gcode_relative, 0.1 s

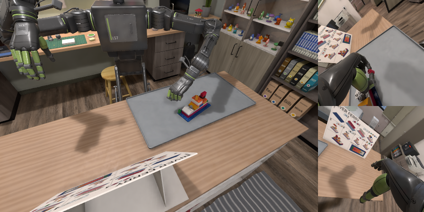R 485 -261 1116, 0 0 -100, 100 0 0, 96, tips 15 -12 123, 21 106 124, 4 106 125, -13 107 122, -28 104 102. L 464 240 866, 0 -1 -100, -38 92 -1, 3, tips 18 -33 106, 18 -59 108, 6 -44 65, -10 -41 58, -22 -41 53. Base. Camera 1009 51 1390, -69 13 -71, 17 99 1

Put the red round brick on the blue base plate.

T2 G91 G1 X20.8 Y9.2 Z-0.2 A-0.3 B0.0 C-1.4 S0.0
T2 M100 (middle) 0.0 -1.1 -1.5
T2 M100 (ring) 0.0 -0.7 -1.4
T2 M100 (little) -0.3 -0.8 -1.8
